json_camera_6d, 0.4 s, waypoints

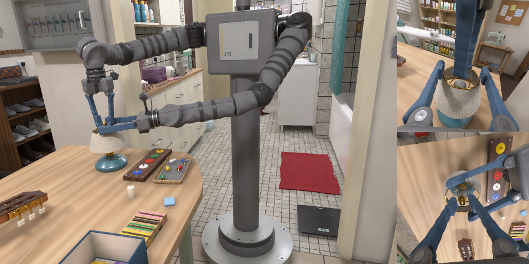R -341 -34 1025, 6 94 32, 97 2 -24, 28. L -337 -23 1029, -99 14 -4, -9 -32 94, 91. Camera 453, -6 -94 -32
{"right": {"position": [-0.341, -0.034, 1.025], "rotation": [0.232, -0.330, 0.915, 0.971, 0.018, -0.240], "gripper": 0.028}, "left": {"position": [-0.337, -0.023, 1.029], "rotation": [-0.122, -0.937, -0.328, -0.086, -0.320, 0.944], "gripper": 0.091}}

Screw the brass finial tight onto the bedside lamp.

{"right": {"position": [-0.342, -0.039, 1.023], "rotation": [0.231, -0.334, 0.914, 0.971, 0.018, -0.239], "gripper": 0.040}, "left": {"position": [-0.336, -0.023, 1.029], "rotation": [-0.115, -0.937, -0.330, -0.088, -0.322, 0.943], "gripper": 0.124}}
